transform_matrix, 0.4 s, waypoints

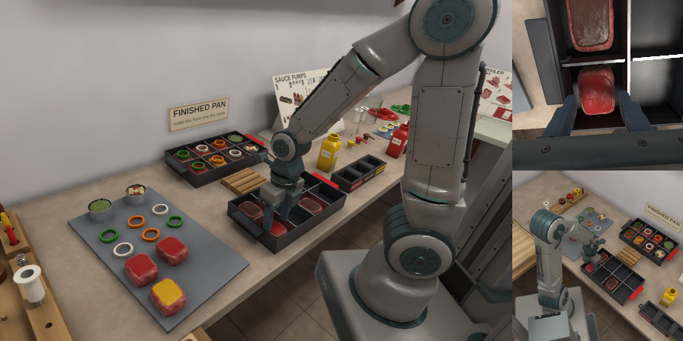R 270 -208 59, 0 0 -100, -82 -58 0, 53. Base. Camera 473 369 578, -19 -83 -53, -98 15 12
matrix: 0.577 -0.817 0.000 0.270 -0.817 -0.577 0.002 -0.208 -0.002 -0.001 -1.000 0.059; gripper: 0.053
base: 0.000 0.000 0.000

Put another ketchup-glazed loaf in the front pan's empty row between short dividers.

matrix: 0.601 -0.799 0.002 0.321 -0.799 -0.601 0.001 -0.196 0.000 -0.002 -1.000 0.101; gripper: 0.066
